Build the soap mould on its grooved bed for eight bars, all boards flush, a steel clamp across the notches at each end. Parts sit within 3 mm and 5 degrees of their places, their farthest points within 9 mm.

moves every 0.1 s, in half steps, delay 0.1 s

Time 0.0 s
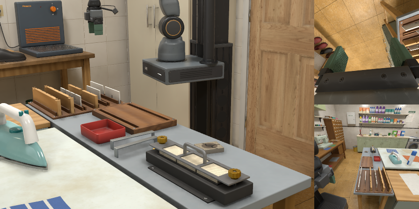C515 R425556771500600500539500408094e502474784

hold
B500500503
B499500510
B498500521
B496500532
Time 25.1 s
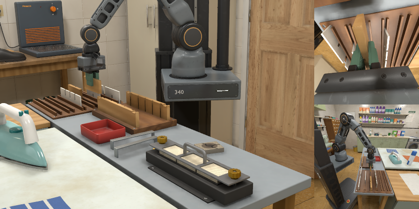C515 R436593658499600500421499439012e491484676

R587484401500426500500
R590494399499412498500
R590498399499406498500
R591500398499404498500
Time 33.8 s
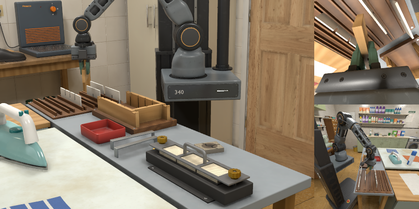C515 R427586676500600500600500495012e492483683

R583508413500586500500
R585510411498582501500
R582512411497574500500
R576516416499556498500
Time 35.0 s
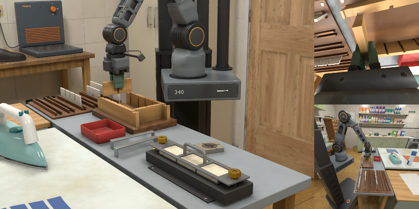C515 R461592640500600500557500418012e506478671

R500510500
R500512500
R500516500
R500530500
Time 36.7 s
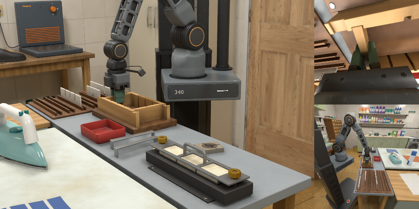C515 R461607640500600500557500418012e496484664

hold
hold
R500490500500502500500
R500474500
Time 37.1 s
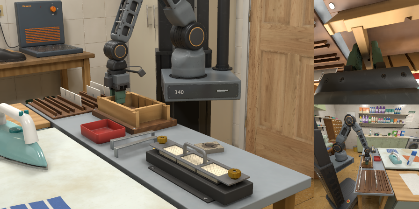C515 R461607640500600500557500418024e496484664

R500448500500512500500
R498424501500526500500
R484420509500538500497
R464436523500550500500
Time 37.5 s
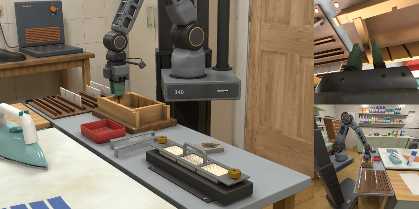C515 R460597640500600500548500412024e503480669

R439460537500564500500
R415484552500576500500
R402504564500584500500
R397520568500588500500
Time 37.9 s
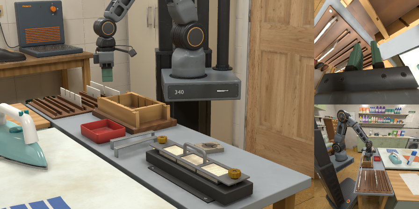C515 R448587648500600499504499400021e503479674

R397528565501588502500
R397534565503588500500
R402538564501580502500
R406542560501564502500
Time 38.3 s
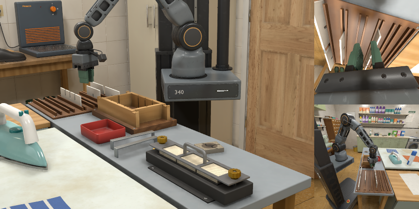C515 R426592662500600500442500419021e487486677

R426540548501542502500
R451536532500522500500
R475524517
hold
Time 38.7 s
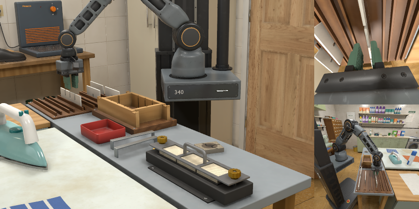C515 R410600672501600500418500443021e474496680

hold
hold
hold
R500514500
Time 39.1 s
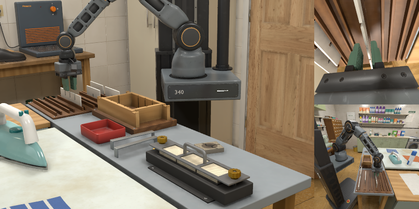C515 R409601673500600500417500444021e473498681

R500528500
R500536500
R500534500501500502480
R502524499
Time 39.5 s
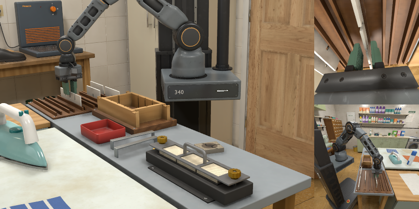C515 R409606673500600500418500443021e471500680

R502514499
R500506500
hold
hold
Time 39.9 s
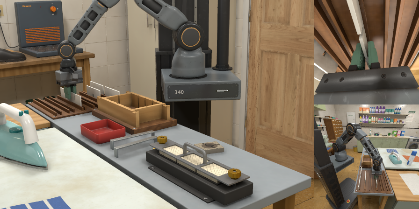C515 R409610673500600500418500443006e470502680

hold
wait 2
R500484500
R502466499
R508444493
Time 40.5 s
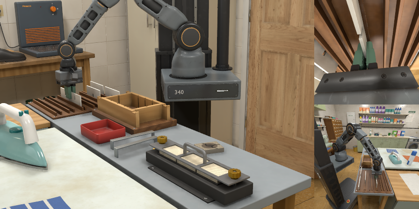C515 R409609673500600500418500443005e470501680

R520430483
R545432461
R572444440
R589460429
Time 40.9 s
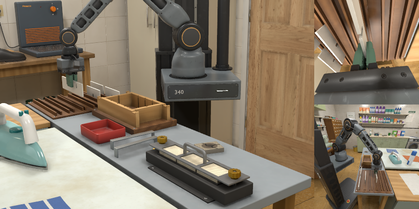C515 R414595669499600500418500443005e479492679

R595474423499500498500
R598486421
R600494419
R601498418
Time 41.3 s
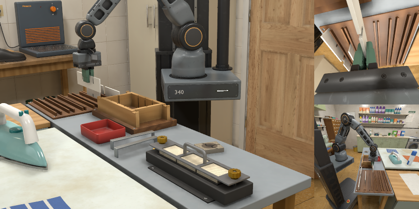C515 R434589653499600500418500443005e493483674

R600498417
R600500417
R600502419
R595504423
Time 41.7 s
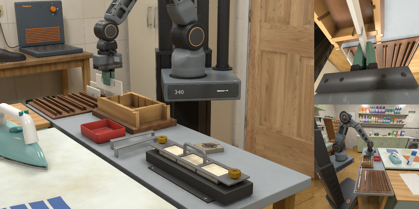C515 R456589635500600501417500444005e504479669

R586508431
R562516449
R535518470
R514514488
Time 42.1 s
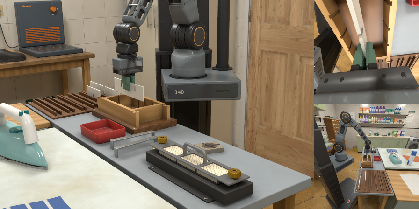C515 R473590621499600501418500443005e511478664

hold
hold
hold
R499504498500500503500
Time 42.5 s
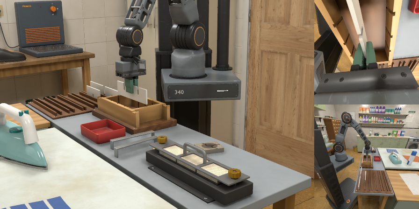C515 R475592620500600500417500443005e510479663

R499510498
R500512500
R500516500
R500528500
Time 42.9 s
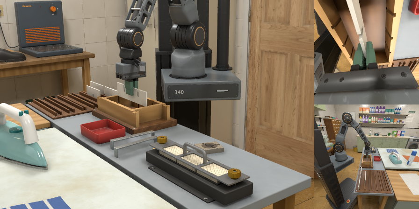C515 R475594620499600500418499443005e510480662

R500542500
R500548500
R500544500
R500532500
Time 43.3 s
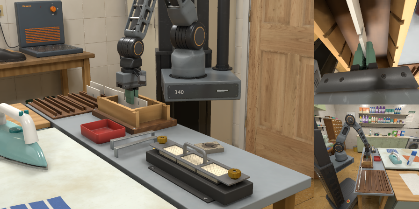C515 R475603620499600500418499443005e506483657

R500518500
R500506500
hold
hold
R500502500500500500511
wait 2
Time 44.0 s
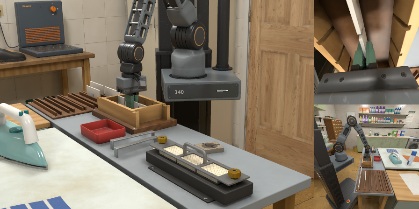C515 R475607620499600500418499443005e503485654

hold
hold
hold
R501490502
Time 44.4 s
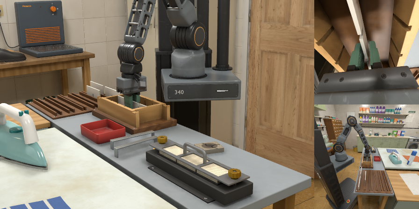C515 R475607620499600500418499443016e503485654

R500472500
R497448505
R493426517
R487428540500500500504
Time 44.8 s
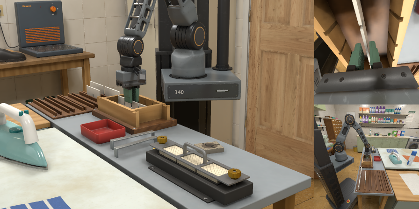C515 R474599621499600500417499444016e506482658

R475450569
R466482595
R459508612502500499500
R457522619
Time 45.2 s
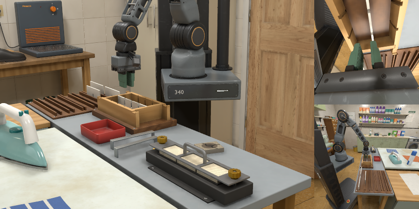C515 R469590637499600500418499443020e512476671

R457526622
R459530620
R460534616
R466534595
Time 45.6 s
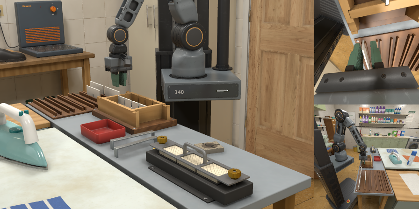C515 R460596662499600499417499443020e507477678

R477530565
R488522535
hold
R500502503
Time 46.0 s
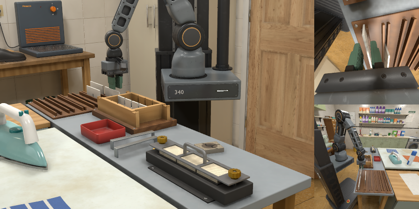C515 R455601675499600500418499443020e499479682

R500500500500500500500
hold
hold
R500514500
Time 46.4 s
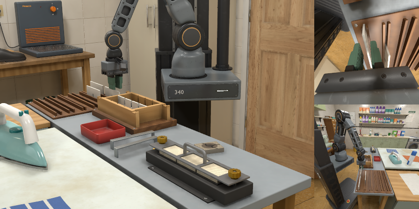C515 R455601675499600500418499443020e498479682

R500528500
R500534500
R500534500500500500480
R500526500
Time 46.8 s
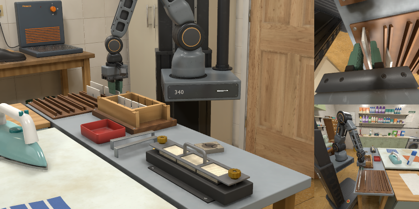C515 R455607675499600500418500443020e494482681

R500514500
R500504500
hold
hold
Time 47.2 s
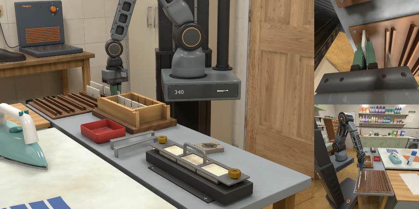C515 R455610675499600500418499443005e490484681

hold
hold
R500486500
R500466500
R502440493500494500500
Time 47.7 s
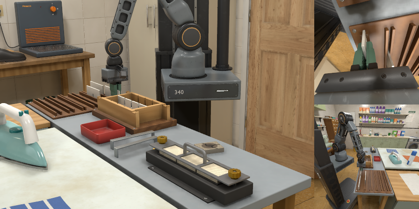C515 R455608675500600500418500443005e491483681

R507422483500482500500
R518422463500460500500
R530434443500438500500
R537454423502422499500
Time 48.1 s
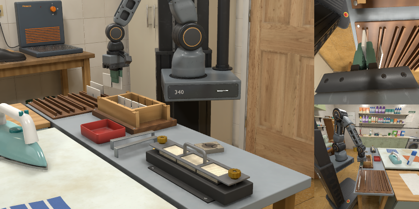C515 R458592669499600500431499427005e506476682

R543472412500414497500
R547486407499410498500
R548494406499408498500
R550500404500408500500
